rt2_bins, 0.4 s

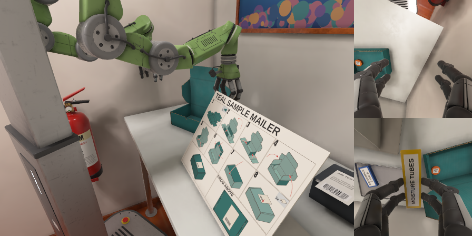R 487 -313 190, 1 -1 -100, 32 95 0, 31, tips 19 -24 145, 18 23 145, -18 23 145, -18 -23 146. L 480 133 239, 2 0 -100, 12 99 0, 103, tips 18 60 147, 18 -59 147, -18 -60 147, -18 60 147. Base. Camera -257 -682 490, 68 60 -42, 64 -77 -7

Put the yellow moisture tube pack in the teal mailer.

0 135 192 104 127 128 168 222 128 128 128 128 128 128 128 128 128 128 128 128 128 128 128 128 128 128 46 128 128 128 128 128 128 128 128 128 128 128 128 128 128 128
